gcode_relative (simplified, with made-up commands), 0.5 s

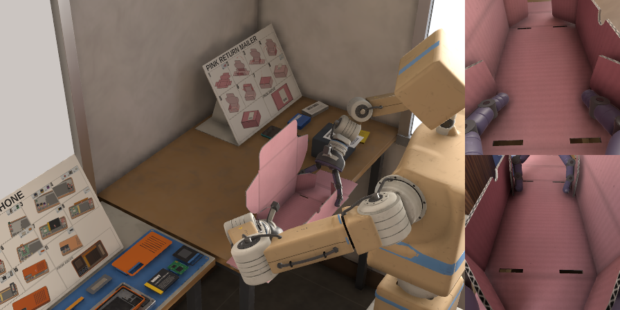R 405 -119 835, -2 81 -58, 100 1 -1, 126, tips 0 -79 142, 0 77 143. L 403 55 816, 2 -83 -55, -100 -2 -1, 86, tips 0 54 147, 0 -48 149. Base. Camera -374 1376 2135, 48 -67 -57, -81 -59 0

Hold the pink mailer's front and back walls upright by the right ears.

T1 G91 G1 X-1.6 Y-1.4 Z0.7 A0.0 B0.0 C0.0 S125.8
T1 M100 (thumb) 0.0 -18.6 -3.0
T1 M100 (index) 0.0 26.8 -2.9
T2 G91 G1 X-0.5 Y0.1 Z0.0 A0.0 B0.0 C0.0 S93.2
